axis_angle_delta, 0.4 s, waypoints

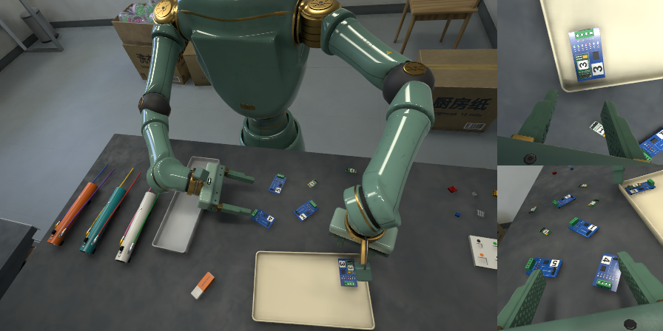R 547 167 69, -24 85 -47, 97 26 -2, 82. L 594 442 53, -2 3 -100, -11 -99 -3, 50. Camera 820 384 664, -49 -34 -80, -36 92 -17

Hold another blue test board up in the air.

right position: 0.0 0.0 0.1; rotation: -0.90 -0.41 0.12 0.5
left position: -5.2 -0.4 -0.1; rotation: -0.04 0.03 -1.00 46.5
